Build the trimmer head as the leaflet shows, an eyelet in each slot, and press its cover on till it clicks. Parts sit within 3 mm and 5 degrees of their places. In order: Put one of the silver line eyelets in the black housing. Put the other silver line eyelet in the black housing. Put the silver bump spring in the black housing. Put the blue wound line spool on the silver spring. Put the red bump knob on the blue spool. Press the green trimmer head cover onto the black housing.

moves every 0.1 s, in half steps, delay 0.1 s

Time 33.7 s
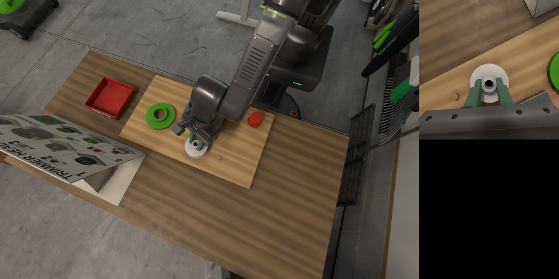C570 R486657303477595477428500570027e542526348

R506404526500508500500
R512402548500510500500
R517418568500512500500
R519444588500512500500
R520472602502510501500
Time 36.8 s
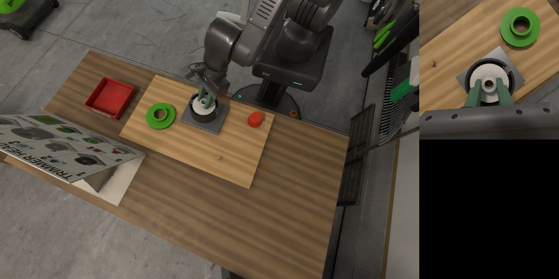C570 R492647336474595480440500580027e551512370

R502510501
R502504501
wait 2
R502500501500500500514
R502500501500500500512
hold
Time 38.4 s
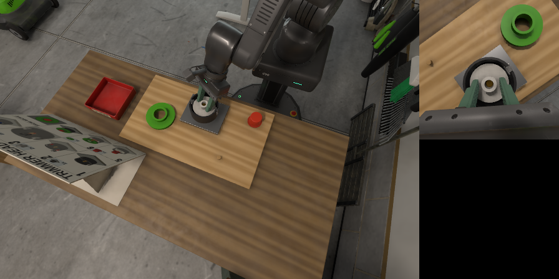C570 R493649336474594480440500580039e549514368

R523470497500502500500
R546474493500504500500
R572482489503506499500
R592490487503508499500
R602500484501510498500
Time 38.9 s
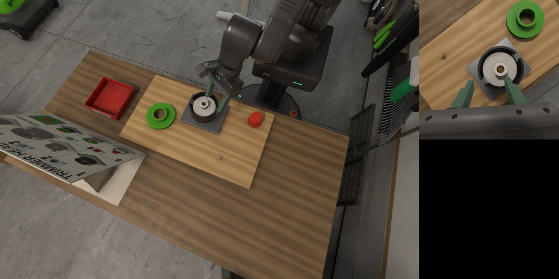C570 R504643334473595482443499582058e558510373

R605508483499510497500
R604518485499510497500
R599526485501510498500
R583536487501508498500
R565542490499506497500
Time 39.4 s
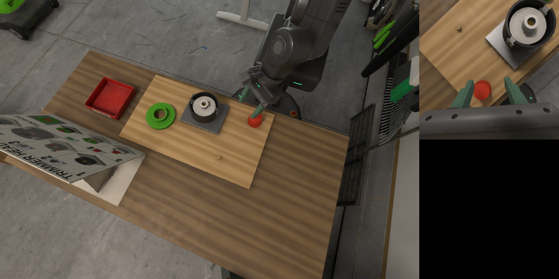C570 R531646330472595485451499587058e569508371

R539542495
R518534499
R504520502
R501508503
R501502503501500498500
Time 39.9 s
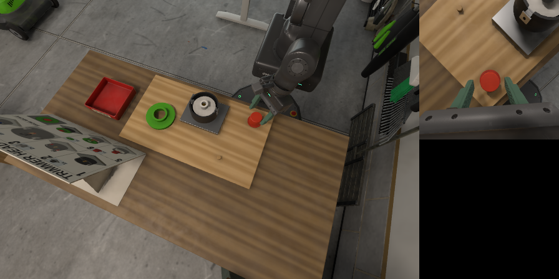C570 R538654329472595486453500588058e565512362

hold
hold
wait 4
R499500502
hold
hold
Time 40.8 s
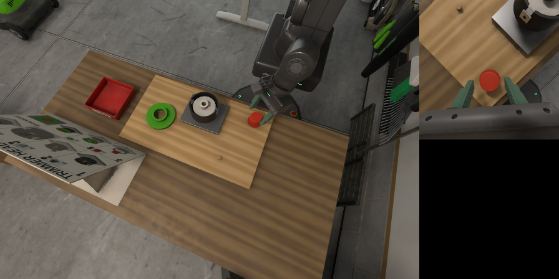C570 R538655329473595486453500588058e565512361

hold
R498512499
R498526499
R498532499498500499500
R499528502498500499473
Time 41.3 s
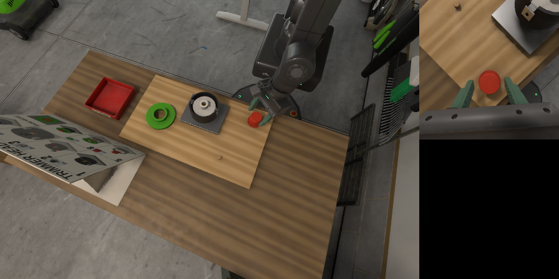C570 R537658329473595486453499588058e561514359

R499518502
R502508501
hold
hold
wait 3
R496482500
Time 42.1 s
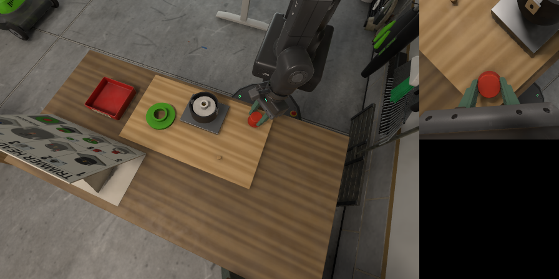C570 R537662329473595486453500588039e554517356

R491464501
R481458505500498500500
R471460507500496500500
R465462507499496502500
R460460507501496503500
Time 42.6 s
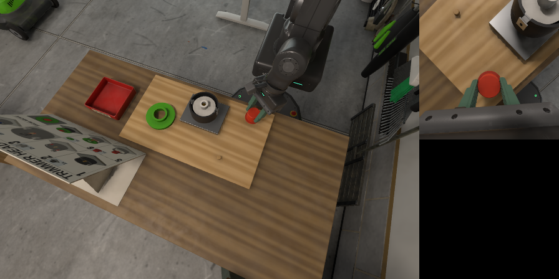C570 R533654329474595485451501587039e562512363

R448458511501496503500
R439454511502494501500
R423452513502492501500
R411452515502492501500
R404458516502492501500
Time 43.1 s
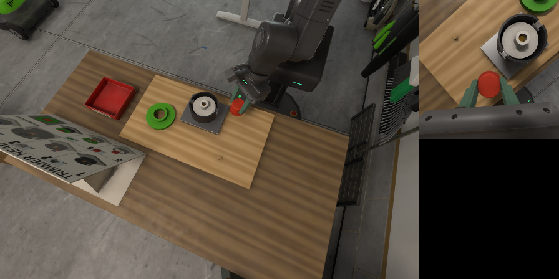C570 R518643332475595483447501585039e566508374

R402466517502492501500
R413484516502492501500
R432502513
R458516508499498502500
R481524505499498502500
